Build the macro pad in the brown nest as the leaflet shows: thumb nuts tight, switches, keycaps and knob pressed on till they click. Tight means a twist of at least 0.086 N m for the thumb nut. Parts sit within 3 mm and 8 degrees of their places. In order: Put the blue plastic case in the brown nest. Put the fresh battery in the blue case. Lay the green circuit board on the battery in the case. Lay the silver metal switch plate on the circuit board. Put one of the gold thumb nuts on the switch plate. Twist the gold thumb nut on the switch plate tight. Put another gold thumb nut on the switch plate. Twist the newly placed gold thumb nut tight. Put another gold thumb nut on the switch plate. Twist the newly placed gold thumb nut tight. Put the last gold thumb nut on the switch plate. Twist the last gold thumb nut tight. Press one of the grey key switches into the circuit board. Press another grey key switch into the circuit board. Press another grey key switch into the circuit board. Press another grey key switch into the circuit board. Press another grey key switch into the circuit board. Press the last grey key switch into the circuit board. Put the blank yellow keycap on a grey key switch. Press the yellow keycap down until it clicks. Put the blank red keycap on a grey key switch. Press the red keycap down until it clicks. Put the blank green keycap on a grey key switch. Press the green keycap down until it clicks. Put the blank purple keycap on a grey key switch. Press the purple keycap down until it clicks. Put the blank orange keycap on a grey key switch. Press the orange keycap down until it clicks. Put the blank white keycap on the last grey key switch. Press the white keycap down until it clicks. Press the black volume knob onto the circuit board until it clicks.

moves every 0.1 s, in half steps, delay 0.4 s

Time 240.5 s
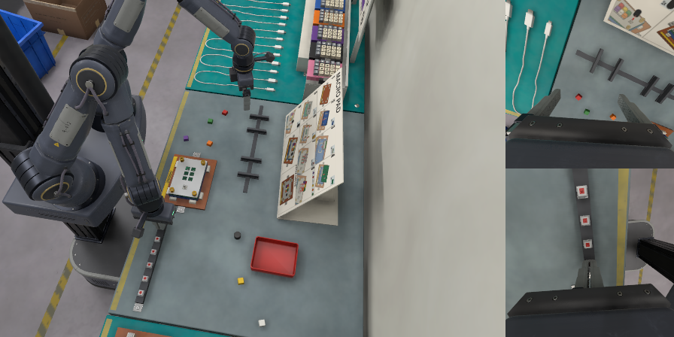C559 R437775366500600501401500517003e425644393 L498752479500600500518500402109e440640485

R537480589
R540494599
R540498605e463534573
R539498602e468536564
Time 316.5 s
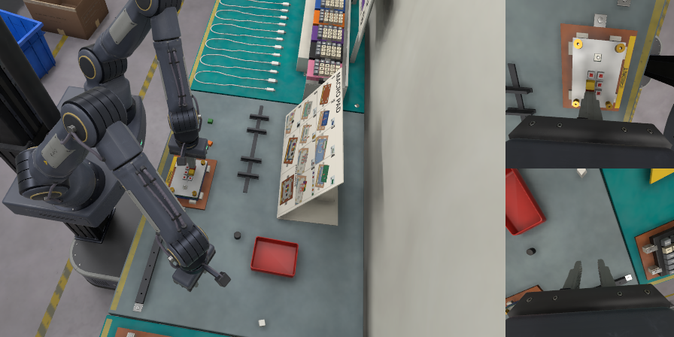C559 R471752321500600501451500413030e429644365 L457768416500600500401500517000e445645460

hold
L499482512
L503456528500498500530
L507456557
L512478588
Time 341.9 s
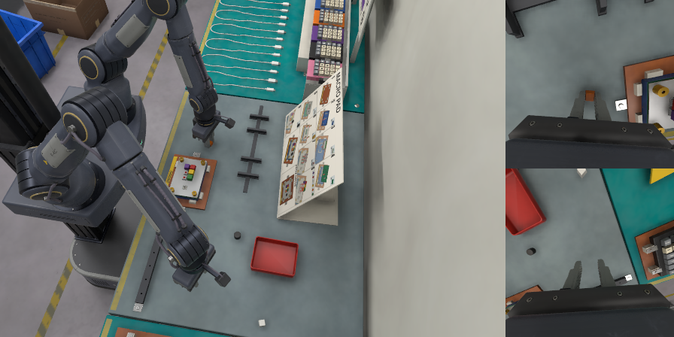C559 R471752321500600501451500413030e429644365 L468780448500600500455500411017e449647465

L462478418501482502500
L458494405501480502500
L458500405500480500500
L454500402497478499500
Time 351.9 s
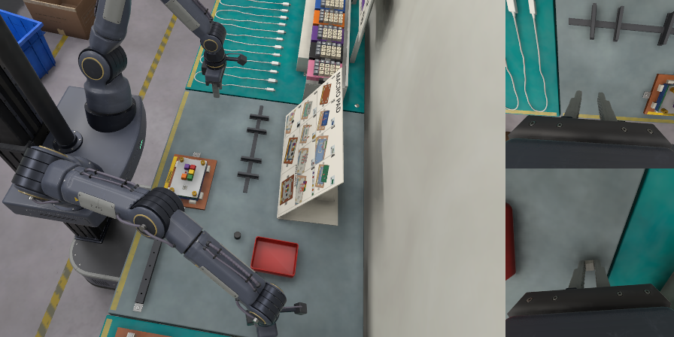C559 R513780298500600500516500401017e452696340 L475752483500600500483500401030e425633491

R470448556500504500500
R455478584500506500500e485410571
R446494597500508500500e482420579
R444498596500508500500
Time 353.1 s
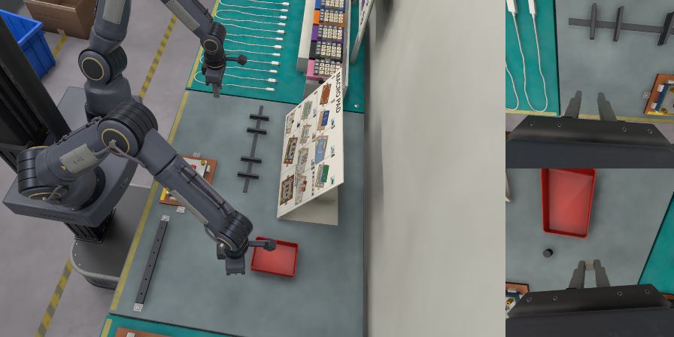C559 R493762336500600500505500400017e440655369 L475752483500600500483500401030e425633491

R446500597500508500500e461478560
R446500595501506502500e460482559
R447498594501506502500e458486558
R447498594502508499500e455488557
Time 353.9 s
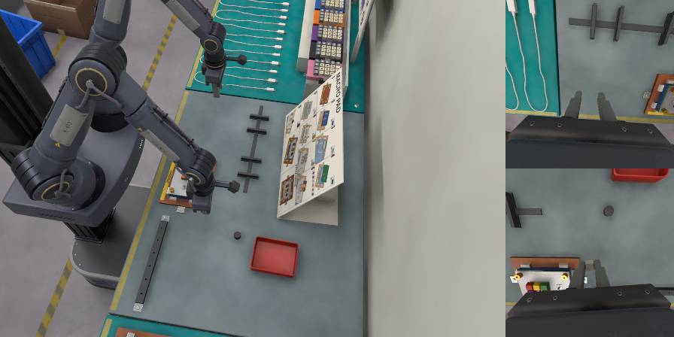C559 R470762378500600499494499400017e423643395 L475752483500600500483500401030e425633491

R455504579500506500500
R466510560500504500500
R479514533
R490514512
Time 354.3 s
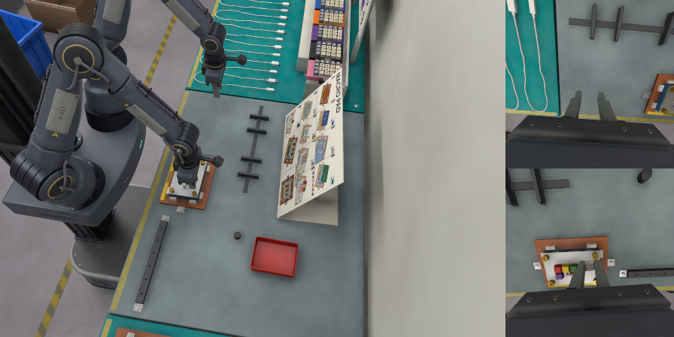C559 R459762399500600500487500401017e412641408 L475752483500600500483500401030e425633491

R496508502
hold
hold
R499498498
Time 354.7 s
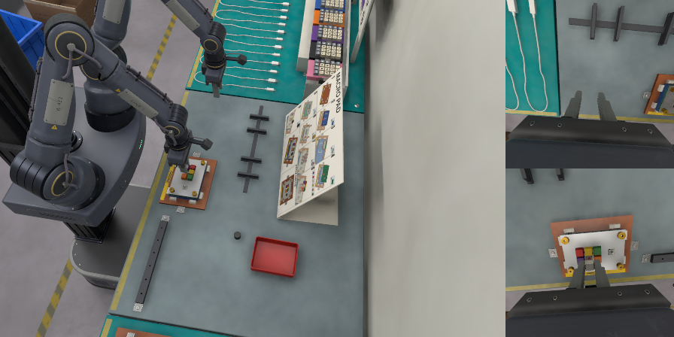C559 R452764412500600499484499401017e405642416 L475752483500600500483500401030e425633491

hold
hold
hold
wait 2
R498498496
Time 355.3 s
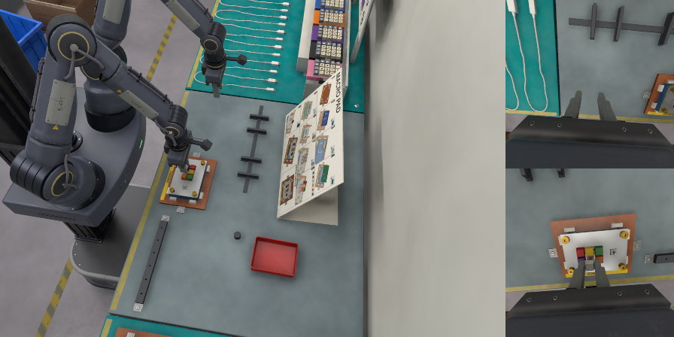C559 R452765413500600499484499401017e405643416 L475752483500600500483500401030e425633491

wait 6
R499508498
R498518496502500499500
R498516496
R497510499
hold
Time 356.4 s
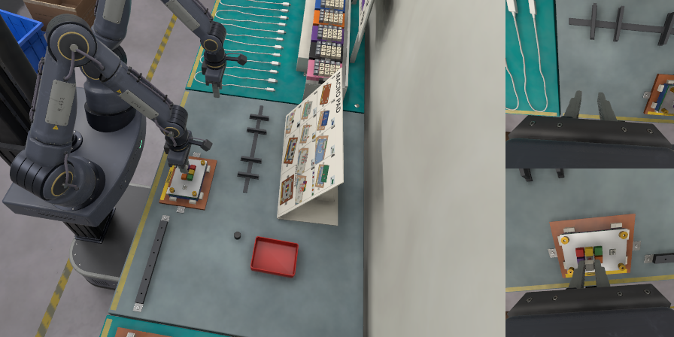C559 R452765413500600499484499401017e406643416 L475752483500600500483500401030e425633491

hold
hold
R499500498500500500510
R499500498500500500506
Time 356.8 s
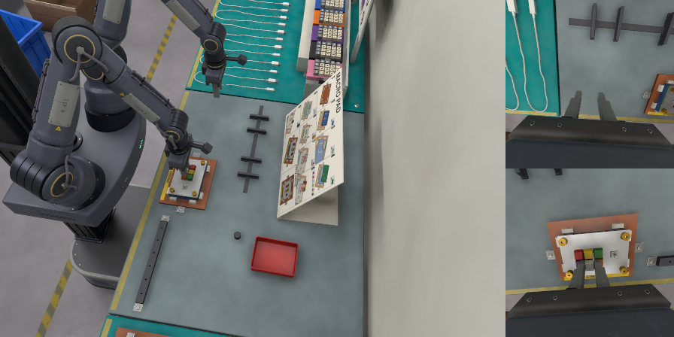C559 R452768412500600500484500401017e408644416 L476752483500600500483500401030e425633491

hold
hold
hold
hold
hold
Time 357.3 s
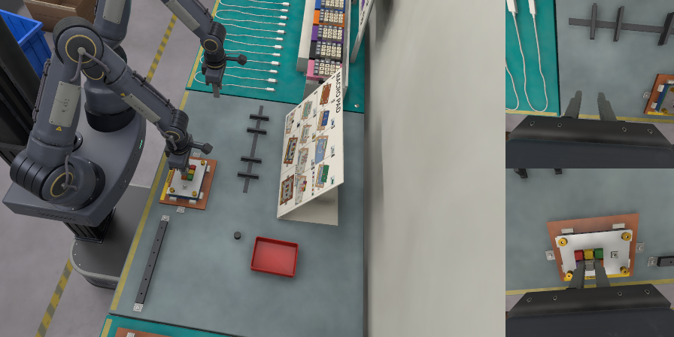C559 R452768412500600500484500401021e409644416 L475752483500600500483500401030e425633491

hold
R497490499
R496482497500500500477e486494503
hold
R497496499
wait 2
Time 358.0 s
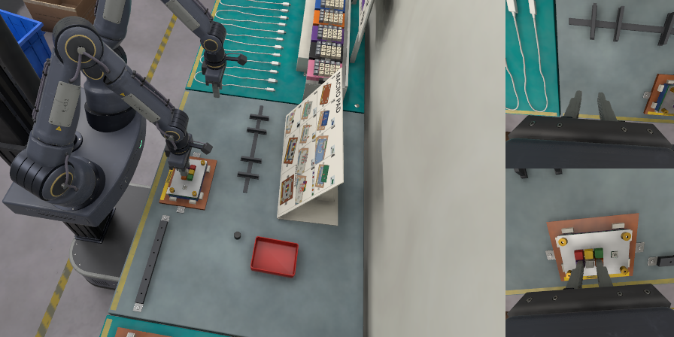C559 R452768412500600500484500401023e408644416 L476752483500600500483500401030e425633491

hold
hold
R499504498
R499510498
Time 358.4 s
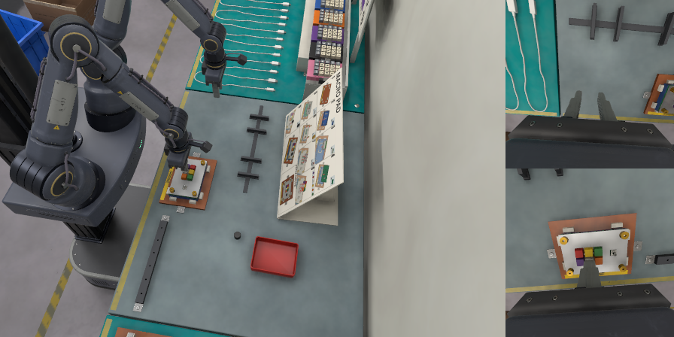C559 R452766412500600500484500401000e407643416 L475752483500600500483500401030e425633491

R497514499
R497512499
R497512499
R497514499
R497514499
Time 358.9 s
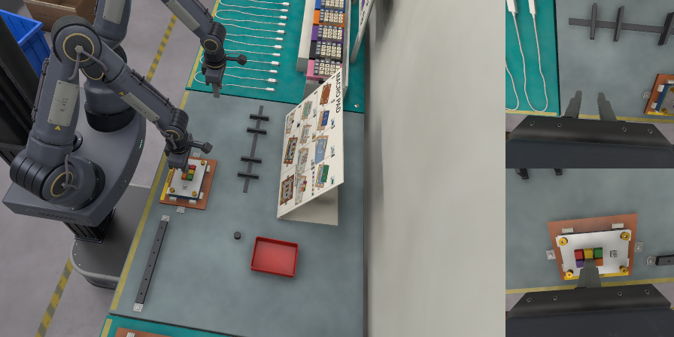C559 R452768412500600500484500401000e408644417 L475752483500600500483500401030e425633491

hold
hold
R505482488
R516454474500500500536
R537456450
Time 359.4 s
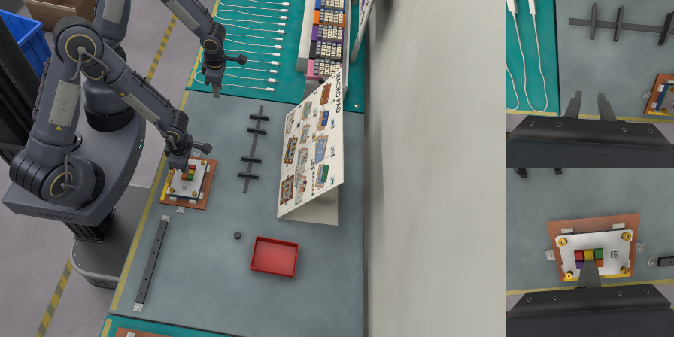C559 R452769412500600500484500401000e409645417 L475752483500600500483500401030e426633491

R556480429
R567494416e558510459
R568498413e559514458
R564498415e557516457
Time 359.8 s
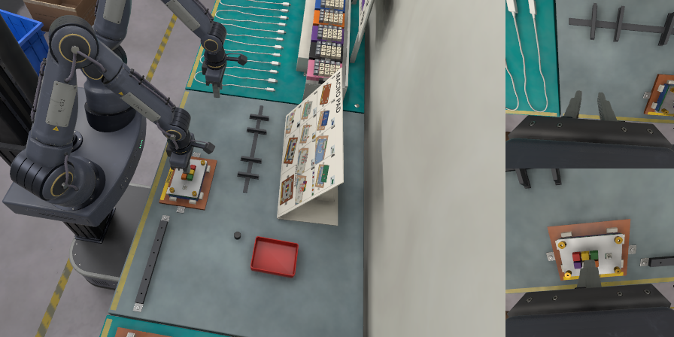C559 R455763409500600500484500401000e407643414 L476752483500600500483500401030e425633491

R568498413e559520454
R566500414e557524453
R566500414e554528452
R566500414e552532453
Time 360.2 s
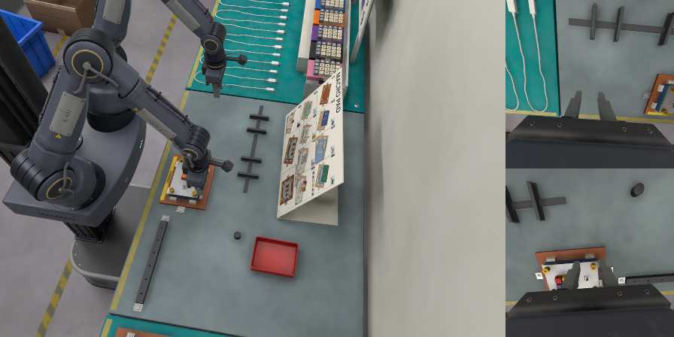C559 R469762391500600500484500401036e418643405 L476752483500600500483500401030e425633491

R563506421
R548526440
R530544462
R513540482
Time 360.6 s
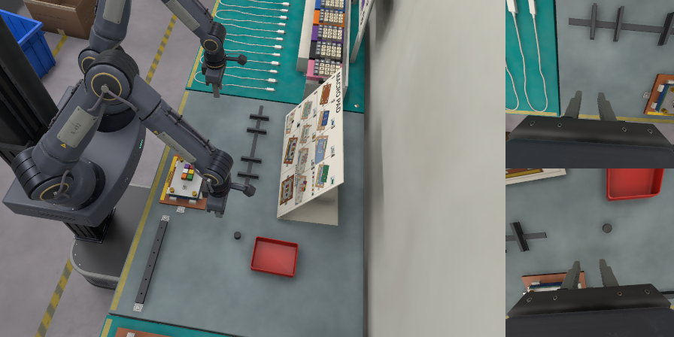C559 R484762373500600500484500401036e430648395 L476752483500600500483500401030e425633491

R504528494
R498512501
hold
R497498499
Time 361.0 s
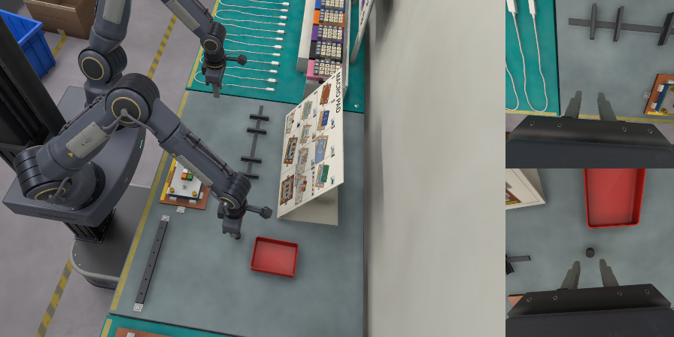C559 R493768361499600500484500401036e440656387 L476752483500600500483500401030e425633491

hold
hold
hold
R502518499
R505534497
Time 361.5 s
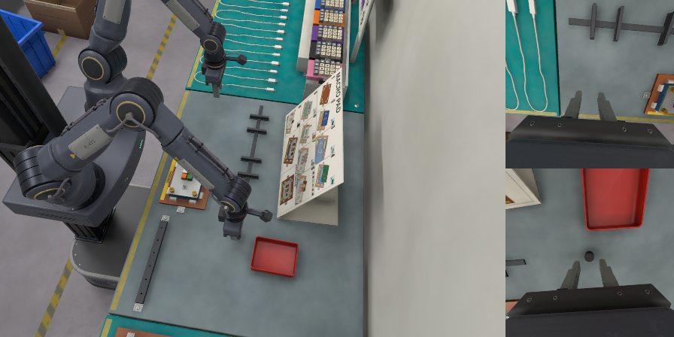C559 R494771361500600500484500401036e442659386 L475752483500600500483500401030e425633491

R504536498
R500524500
R497516499
R499510498
hold
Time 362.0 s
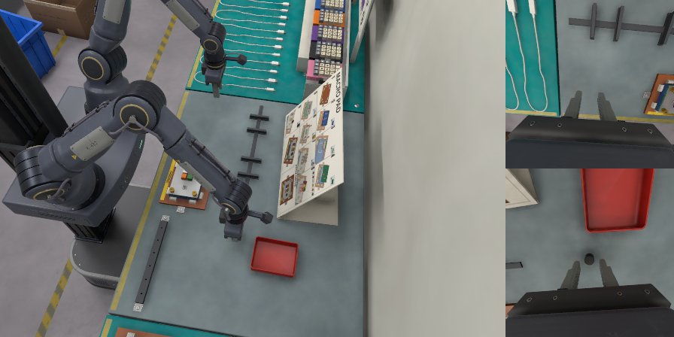C559 R494775361500600500484500401036e444661385 L475752483500600500483500401030e425633491

hold
R497498499500500500464
hold
hold
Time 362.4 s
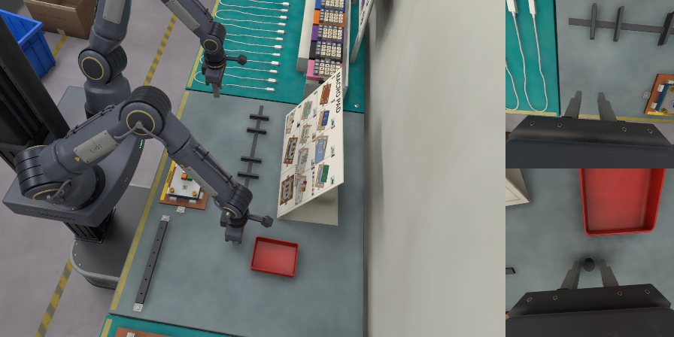C559 R495779361500600500484500401036e446664385 L475752483500600500483500401030e425633491

hold
hold
hold
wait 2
R498464501
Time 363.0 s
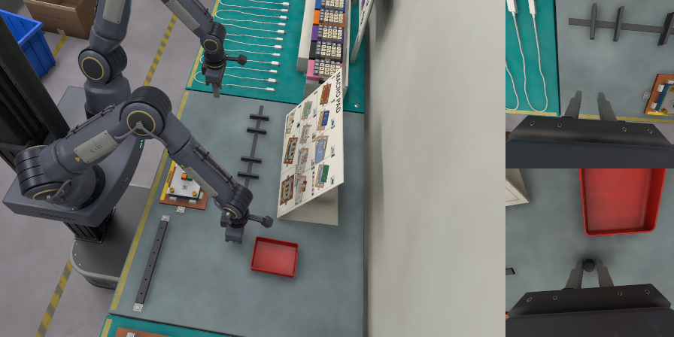C559 R495779361500600500484500401020e446664385 L475752483500600500483500401030e425633491

R496430502500498500500e473462509
R487418509500492500500e462452513
R472426521500484500500e457450513
R451454541500468500500e452450516
R431484558500452500500e452454516
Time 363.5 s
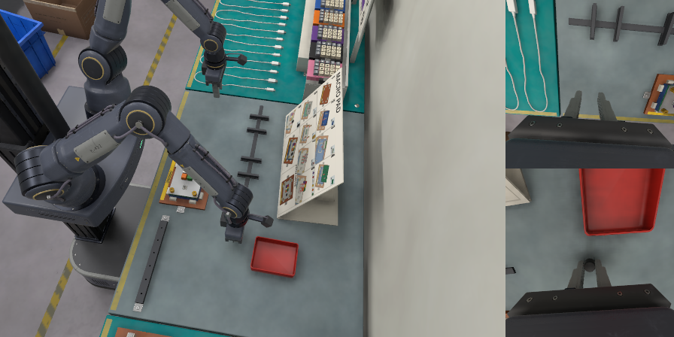C559 R495777361500600500484500401019e444662385 L476752483500600500483500401030e425633491

R420498568501446502500
R418498572501444502500
R419498571500444500500
R421500570500446500500
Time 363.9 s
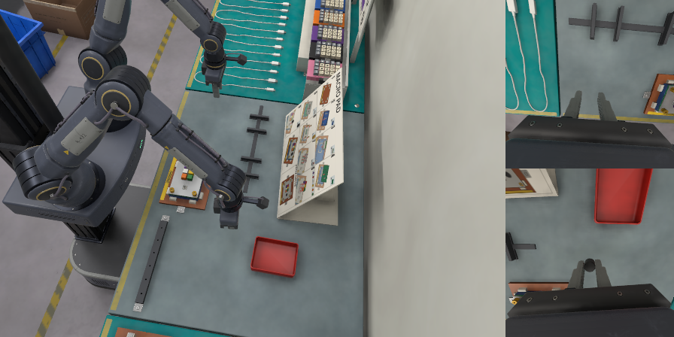C559 R489762366500600500498500400019e435651388 L475752483500600500483500401030e425633491

R420500568500446500500
R422500567500448500500
R434500556500456500500e466486517
R450504543501464502500e478494518
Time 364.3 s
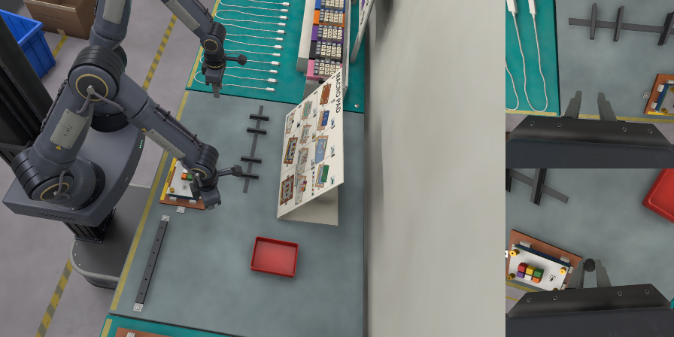C559 R472762381500600500539500408019e423642391 L475752483500600500483500401030e425633491

R468508525501478502500e494500510
R483512511
R495508503500498500500
hold
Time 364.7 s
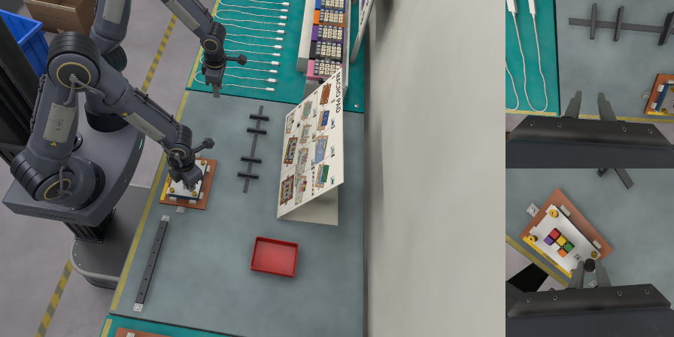C559 R456762395501600500570499429019e414637394 L475752483500600500483500401030e425633491

R499498498
hold
hold
hold
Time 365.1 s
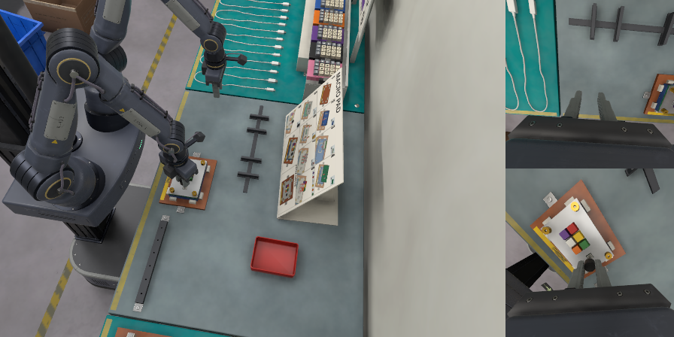C559 R452764399500600500577500437019e414637396 L476752483500600500483500401030e425633491

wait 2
R497512499
R497524499
R496524497
R499516498
R497508499
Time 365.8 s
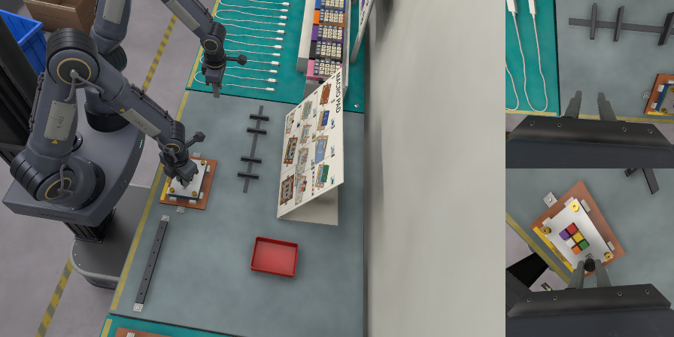C559 R452764399500600500578500437019e414637396 L475752483500600500483500401030e425633491

hold
hold
R499506498
R499514498
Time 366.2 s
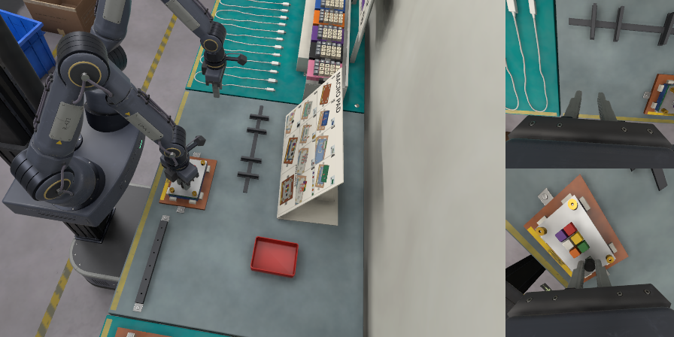C559 R452769399500600500577500437019e418639396 L475752483500600500483500401030e425633491

R499518498
R497516499
hold
hold
hold
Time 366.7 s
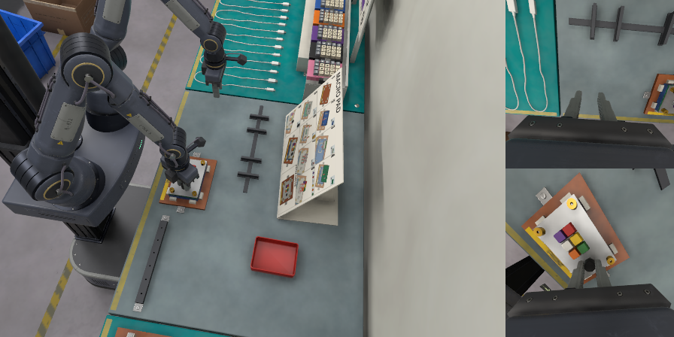C559 R452770399500600500578500437019e419641397 L475752483500600500483500401030e425633491

hold
R497504499
R497500499500500500510
R497498499
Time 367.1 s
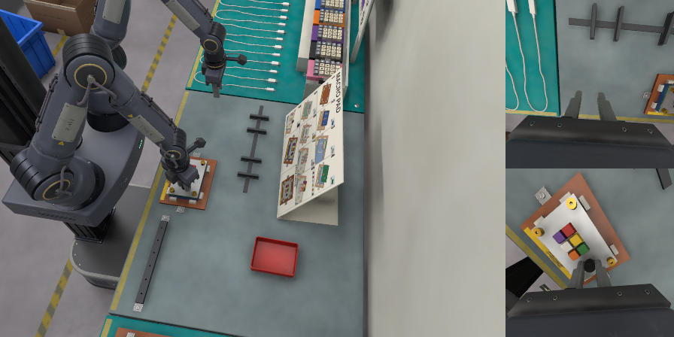C559 R452771399500600500578500437020e420641397 L475752483500600500483500401030e426633491

hold
hold
hold
hold
hold
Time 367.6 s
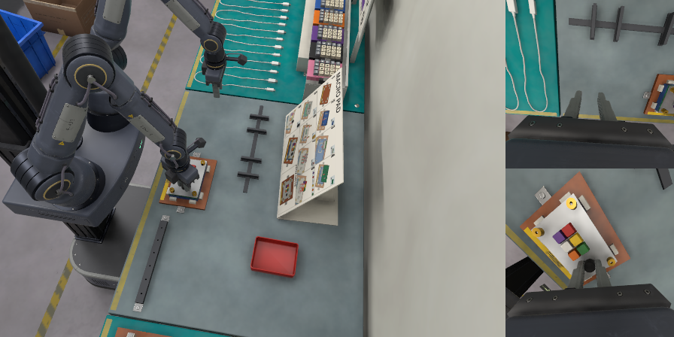C559 R452771399500600500578500437019e420641397 L476752483500600500483500401030e425633491

hold
hold
hold
R498468496
R497434495
